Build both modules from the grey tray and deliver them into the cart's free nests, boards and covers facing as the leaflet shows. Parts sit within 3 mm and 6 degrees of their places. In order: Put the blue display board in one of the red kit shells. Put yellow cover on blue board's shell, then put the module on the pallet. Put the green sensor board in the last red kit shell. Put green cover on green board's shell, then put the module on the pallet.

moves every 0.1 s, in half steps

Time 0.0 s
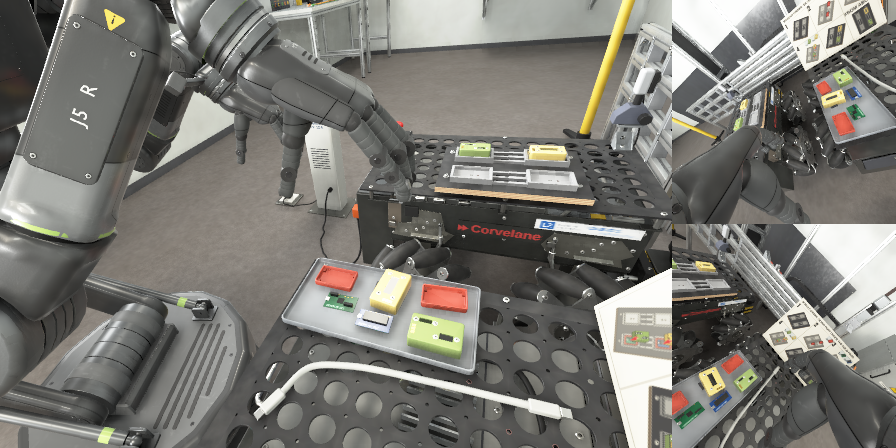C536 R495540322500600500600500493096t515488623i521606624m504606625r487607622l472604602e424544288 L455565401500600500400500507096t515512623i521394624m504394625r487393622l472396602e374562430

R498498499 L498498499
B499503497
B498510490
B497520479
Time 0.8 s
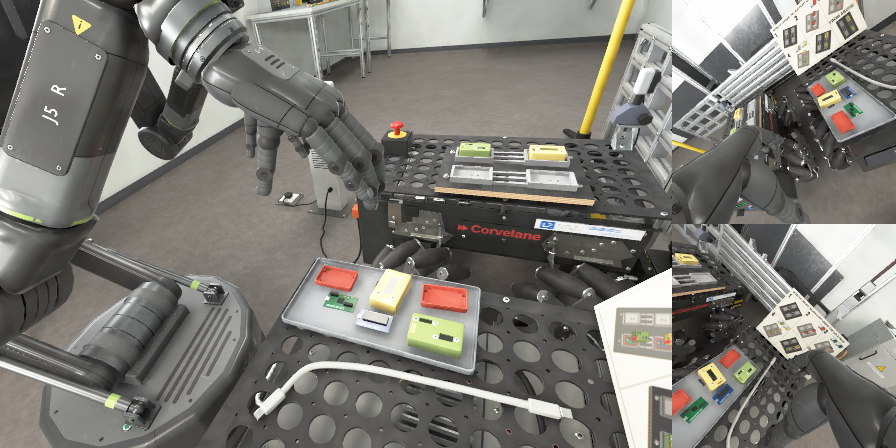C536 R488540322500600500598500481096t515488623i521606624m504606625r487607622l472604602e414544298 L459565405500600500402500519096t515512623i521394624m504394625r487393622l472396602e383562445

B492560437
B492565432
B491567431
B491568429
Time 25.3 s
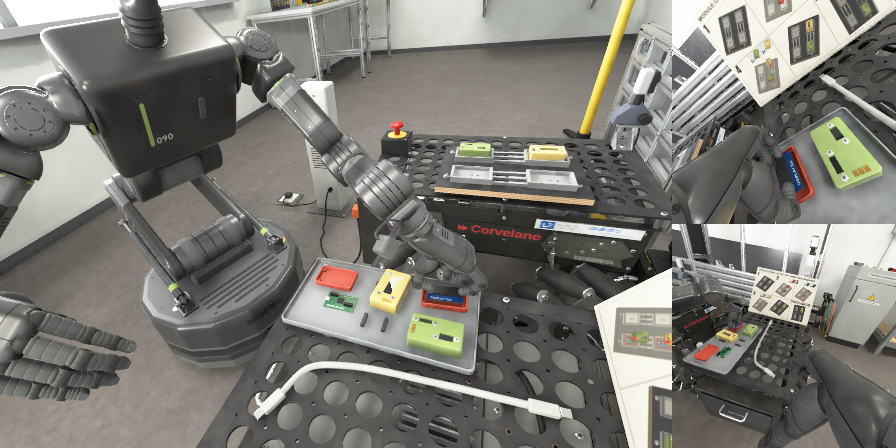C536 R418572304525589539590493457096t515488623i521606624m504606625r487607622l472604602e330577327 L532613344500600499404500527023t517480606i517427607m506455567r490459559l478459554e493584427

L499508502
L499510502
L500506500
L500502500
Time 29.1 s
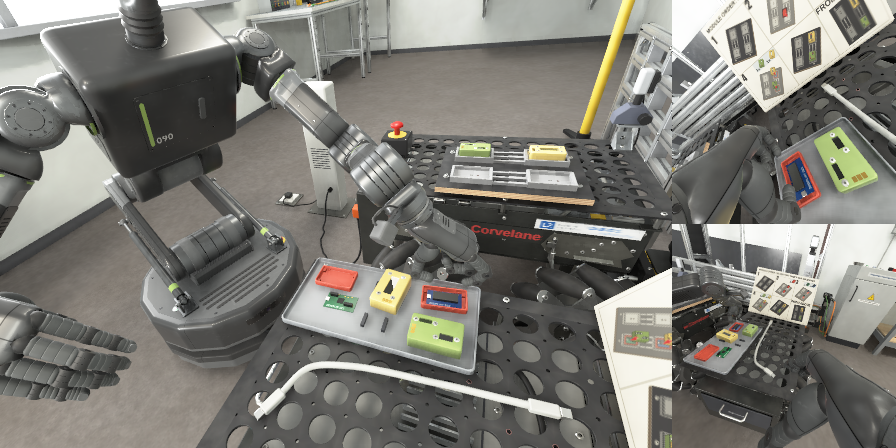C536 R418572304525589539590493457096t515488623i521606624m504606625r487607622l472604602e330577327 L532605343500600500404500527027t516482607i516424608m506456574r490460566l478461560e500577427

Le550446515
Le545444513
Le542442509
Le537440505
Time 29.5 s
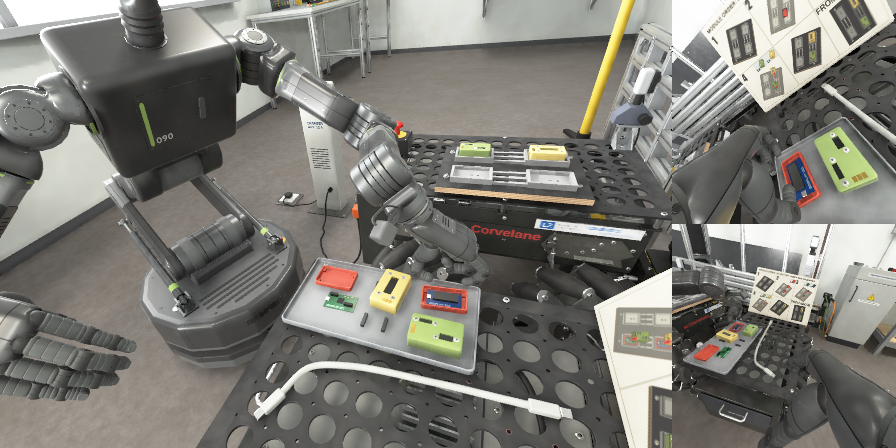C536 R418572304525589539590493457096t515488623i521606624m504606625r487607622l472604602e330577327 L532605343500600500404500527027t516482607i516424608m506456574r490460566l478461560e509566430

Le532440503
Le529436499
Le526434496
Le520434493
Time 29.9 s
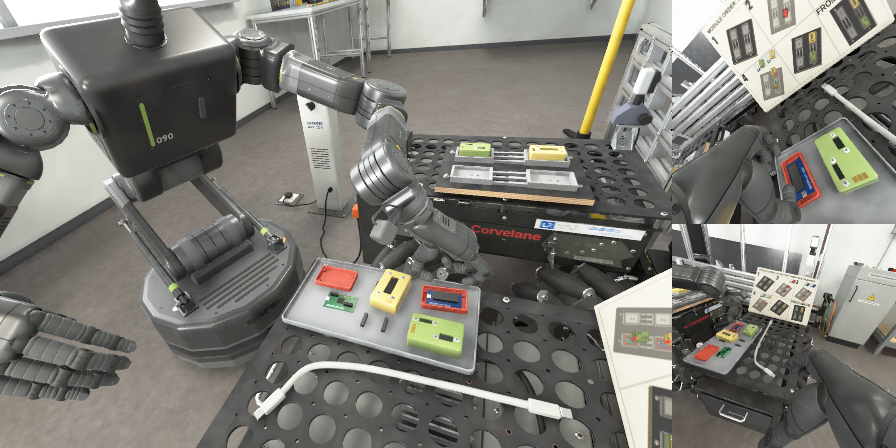C536 R418572304525589539590493457096t515488623i521606624m504606625r487607622l472604602e330577327 L532605343500600500404500527027t516482607i516424608m506456574r490460566l478461560e515554430

Le515434491
Le512432488
Le507432483
Le502432481
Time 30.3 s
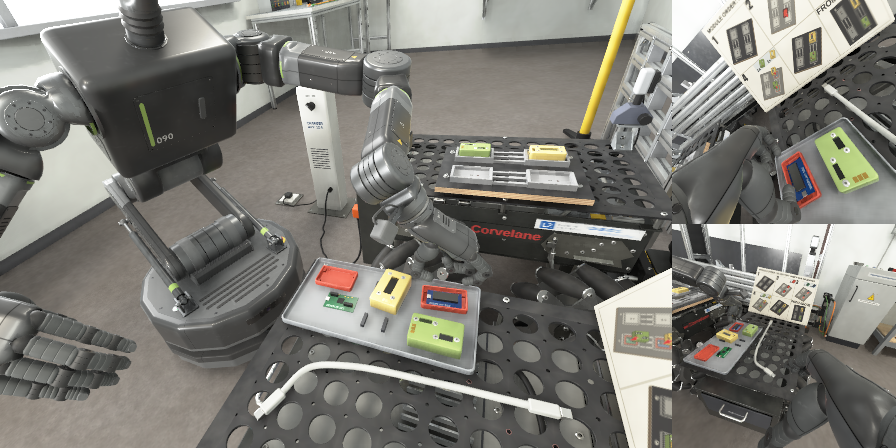C536 R418572304525589539590493457096t515488623i521606624m504606625r487607622l472604602e330577327 L532605343500600500404500527027t516482607i516424608m506456574r490460566l478461560e518540428

Le496432479
L499496502e493434475
L497498503500498500500t500502501i500497500e488440473
L490498504500482500500t499508509i499492509e483462469
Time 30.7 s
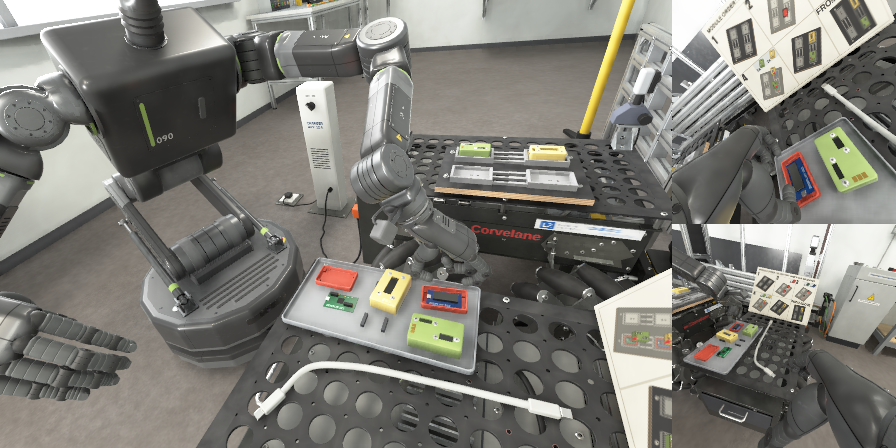C536 R418572304525589539590493457096t515488623i521606624m504606625r487607622l472604602e330577327 L532605343500600500404500527027t516482607i516424608m506456574r490460566l478461560e517527424

L479494508500464500500t499511514i499487517e480488465
L467498512500448500500t497516515i499484515e477510457
L462498512500440500500t501515509i500487507e472516453
L460498511500436500500e468518452
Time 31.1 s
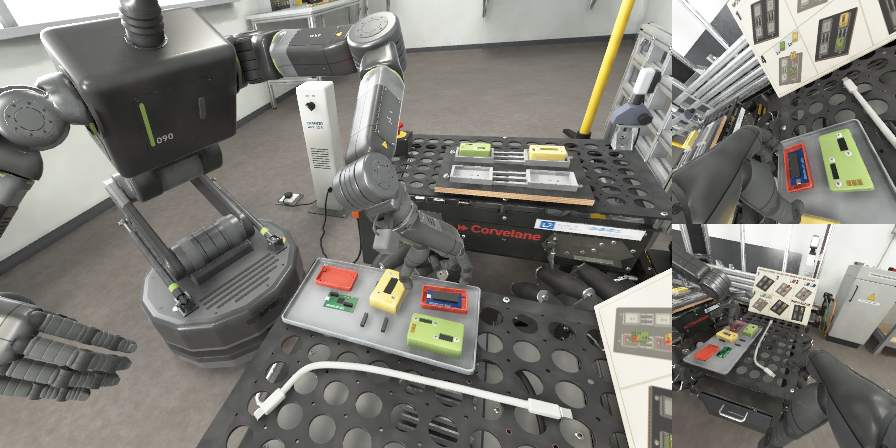C536 R418572304525589539590493457096t515488623i521606624m504606625r487607622l472604602e330577327 L527605345500600500400500501051t514498623i515406625m506456574r490460566l478461560e513526417

L462498512500436500500t502504501e466520453
L462500512500436500500t499502500
L462496512500434500500
L460498513502434501500
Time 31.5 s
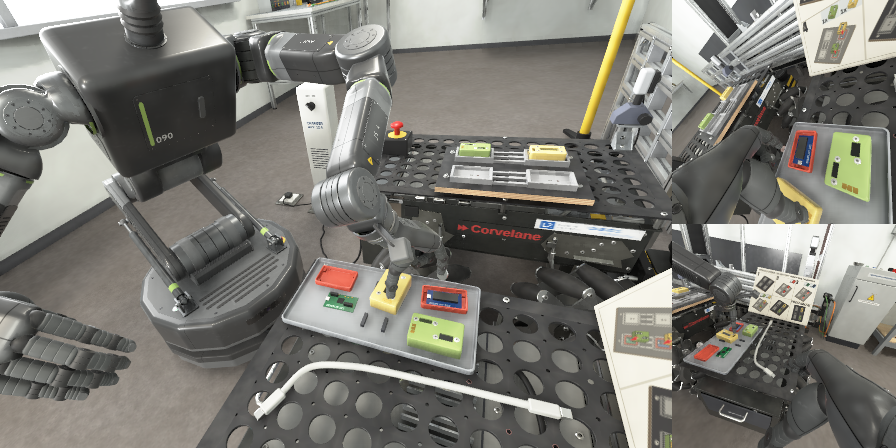C536 R418572304525589539590493457096t515488623i521606624m504606625r487607622l472604602e330577328 L519605347500600499411500454061t515505624i515402625m506456574r490460566l478461560e507530409

L460498513502436501500
L462498512500438500500
L467498512500444500500e472518473
L474498511500456500500
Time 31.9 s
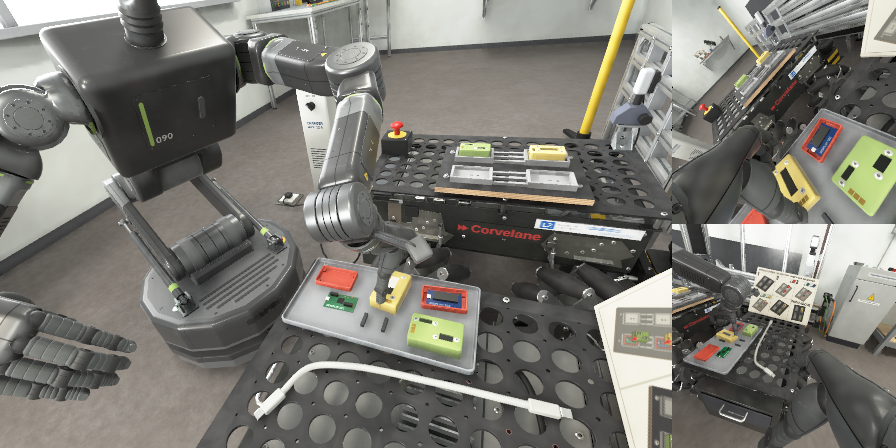C536 R418572304525589539590493457096t515488623i521606624m504606625r487607622l472604602e330577328 L512605349500600500438500422061t515505624i515402625m506456574r490460566l478461560e502534404

L482498507500470500500
L490498504500484500500
L497498503
L501498503500498500500
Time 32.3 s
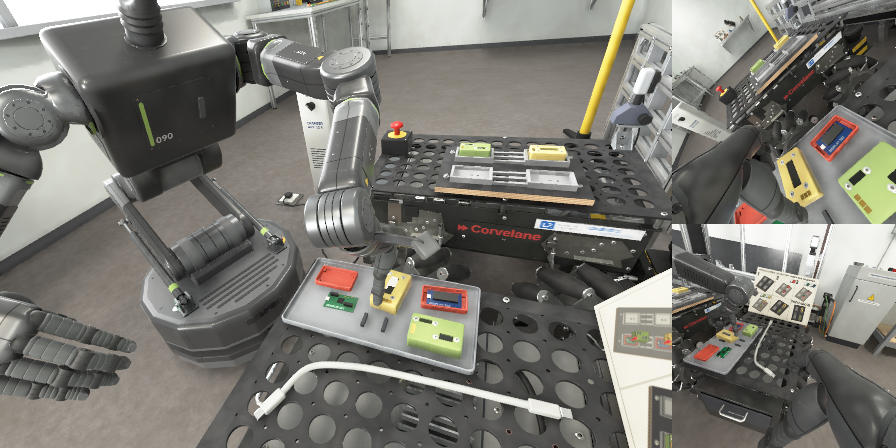C536 R418572304525589539590493457096t515488623i521606624m504606625r487607622l472604602e330577327 L509605350501600500450500414061t515505624i515402625m506456574r490460566l478461560e500535402

hold
hold
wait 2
L498508504
L498518504
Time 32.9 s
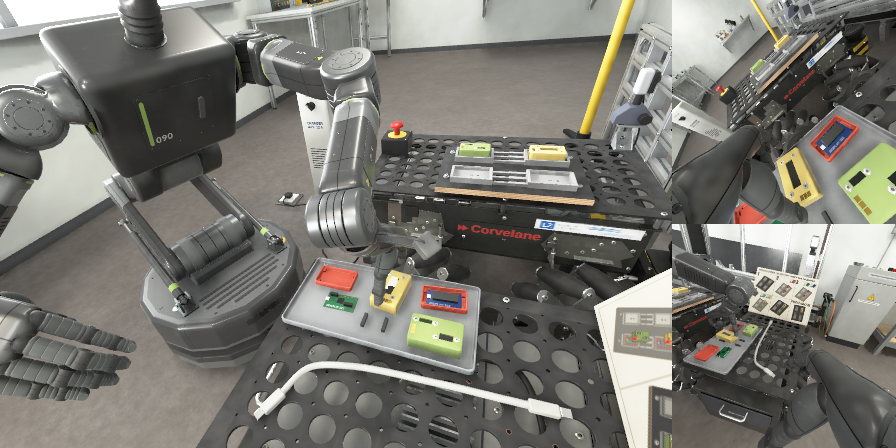C536 R418572304525589539590493457096t515488623i521606624m504606625r487607622l472604602e330577327 L509605350500600500450500413061t515505624i515402625m506456574r490460566l478461560e500536402

L498526504
L501522503
L501512503
hold
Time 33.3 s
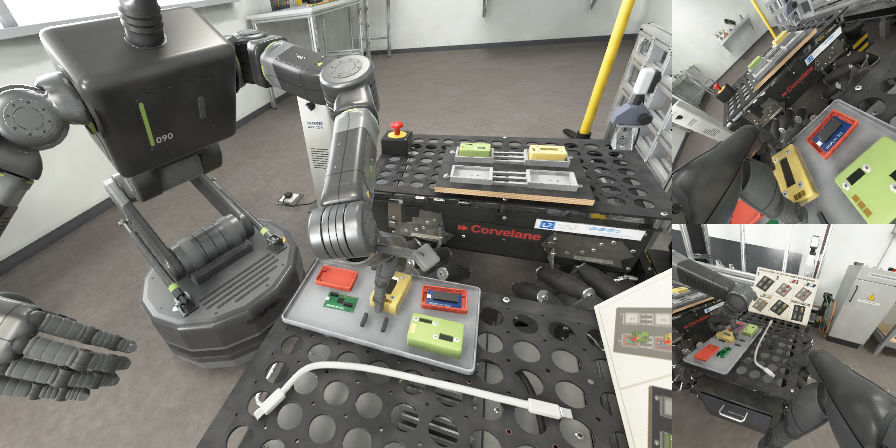C536 R418572304525589539590493457096t515488623i521606624m504606625r487607622l472604602e330577327 L509610350500600500450500413061t515505624i515402625m506456574r490460566l478461560e499538402

hold
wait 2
L499498502502500501500t500495500i500506500
L499500502503500499500
Lt500495500i500506500
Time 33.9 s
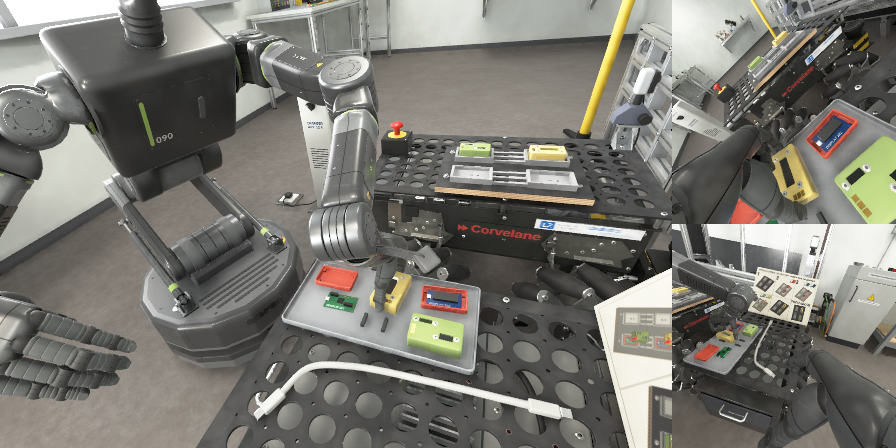C536 R418572304525589539590493457096t515488623i521606624m504606625r487607622l472604602e330577327 L509611350500600501450501413055t515501624i515407625m506456574r490460566l478461560e499539402

L499498502t500495500i500506496
Lt500498500i500505498
Lt500490501i500510502m500500499r500500499l501500499
Lt501480501i501517503m500500497r500500497l501500497
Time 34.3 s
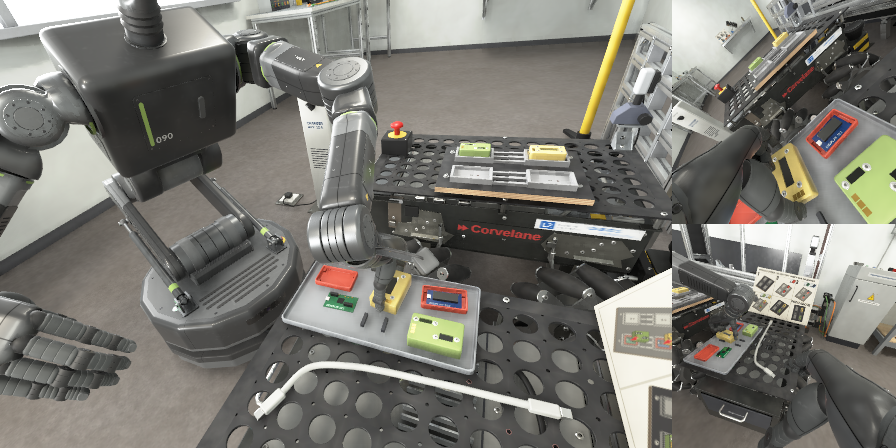C536 R418572304525589539590493457096t515488623i521606624m504606625r487607622l472604602e330577327 L509611350501600501450502413053t515501624i515409624m506456574r490460566l479461560e498539401

L499486502t501475500i502523501
L499468502m500500497r500500497l501500497
L506458501500510500500i501524499m500500497r500500497l501500498
L514462497504528502500m500500497l500500498
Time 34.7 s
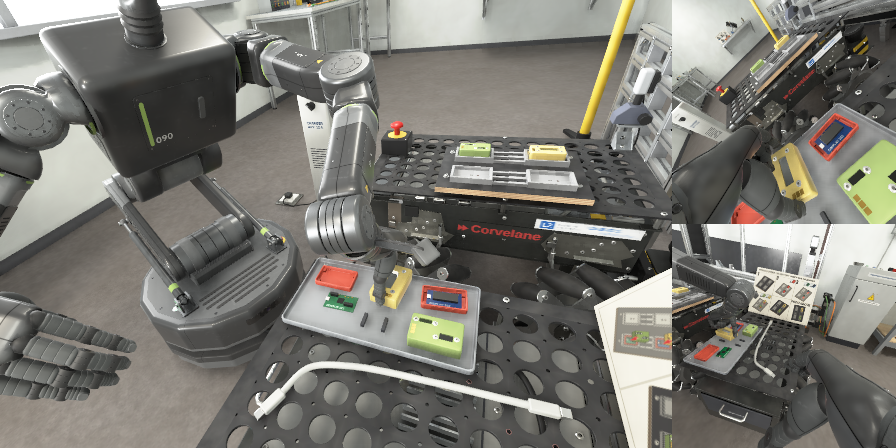C536 R418572304525589539590493457096t515488623i521606624m504606625r487607622l472604602e330577327 L509606350501600501449502414051t515499625i515410625m506456570r490460562l479461556e499536402

L525474493506546502500m500500497r500500497l500500498e509472504
L532488492506558502500e512474507
L535494489506562501500m500500497r500499497l500499498
L535496489506566501500
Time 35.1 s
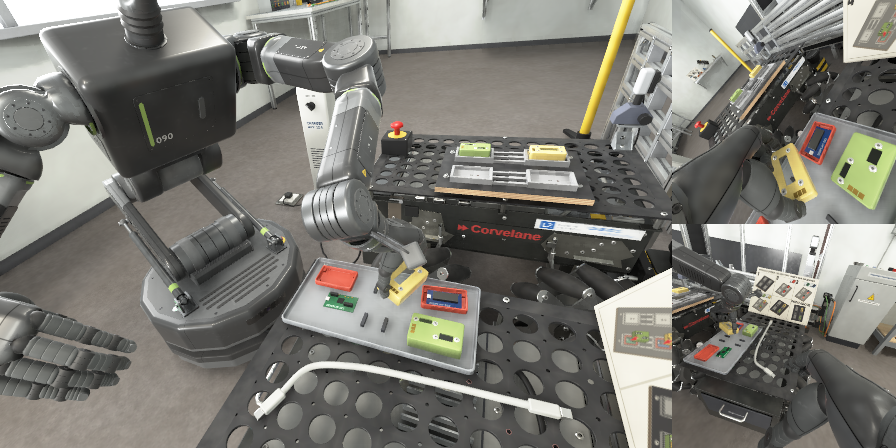C536 R418572304525589539590493457096t515488623i521606624m504606625r487607622l472604602e330577327 L515603348501600505422504438051t515499625i514410625m507456567r490460559l479460554e502531404

L533496488504566500500m500500497r500499498l500499498
L534498491505566498500
L534498491505564498500e522480525
L534498491505564498500t500476499m500499499r499499499l500499499e522478525
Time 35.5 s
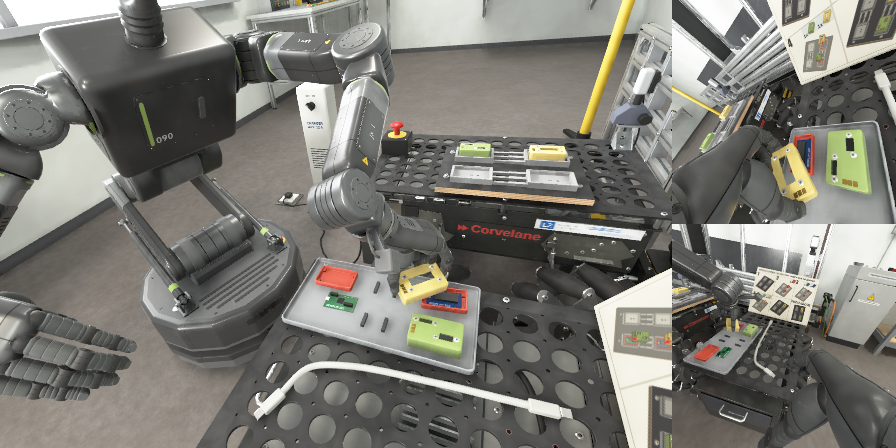C536 R418572304525589539590493457096t515488623i521606624m504606625r487607622l472604602e330577327 L522603345504600508403506478051t515499625i514410625m507456564r490459557l478459552e507527409

L533496490505562498500
L530496491504560495500
L525496493502552496500i502524499r500498499
L519498495501538498500
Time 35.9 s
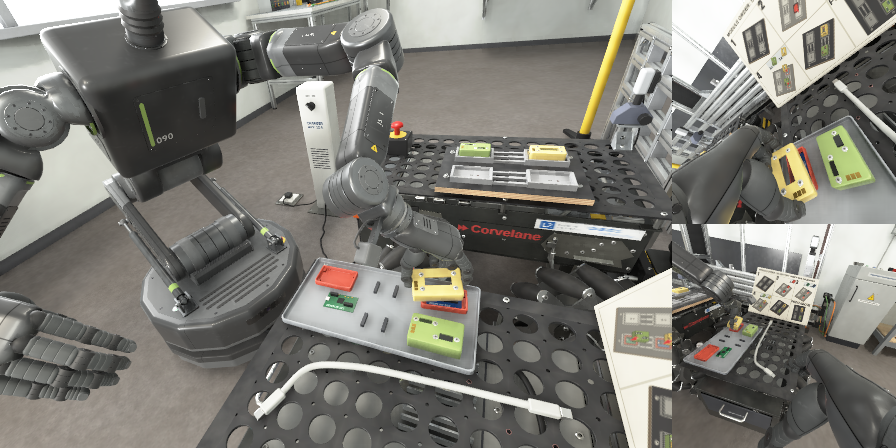C536 R418572304525589539590493457096t515488623i521606624m504606625r487607622l472604602e330577327 L528603343510599509402508518051t515499624i515410625m506455563r490458556l478458551e512524415

L513498499501524498500
hold
hold
hold
hold
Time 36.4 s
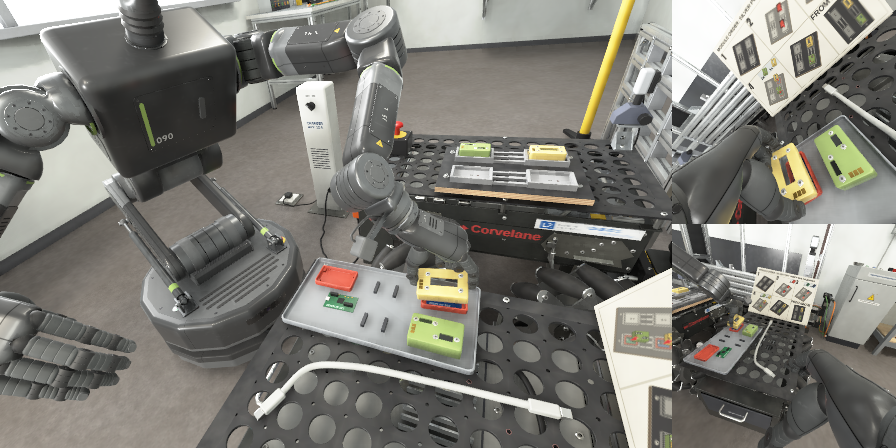C536 R418572304525589539590493457096t515488623i521606624m504606625r487607622l472604602e330577327 L530603343512599508404509528051t515499624i515410625m506455563r490457556l478458551e513523417

hold
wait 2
L499498502497500503500
L499500502491498507500
L501502503487498510500e510502517
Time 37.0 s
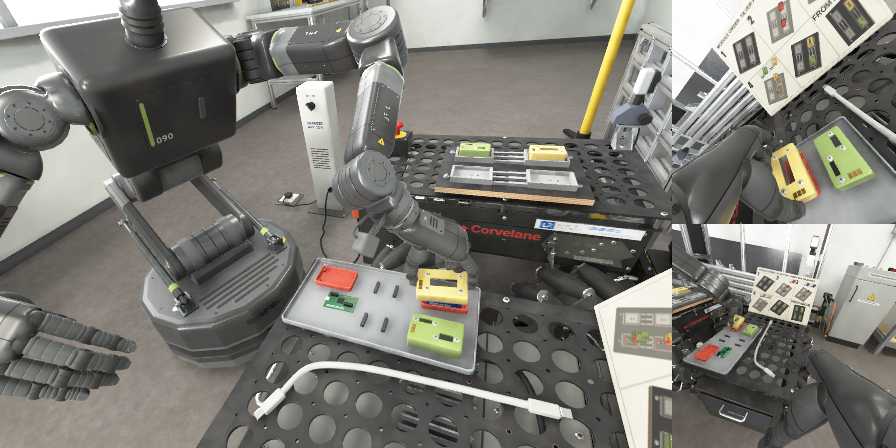C536 R418572304525589539590493457096t515488623i521606624m504606625r487607622l472604602e330577327 L530604343509599505404507527051t515499624i515410625m506455563r490457556l478458551e514524419

L500504504484498513500
L500502504485498511500
L500502504487496510500
L499506502
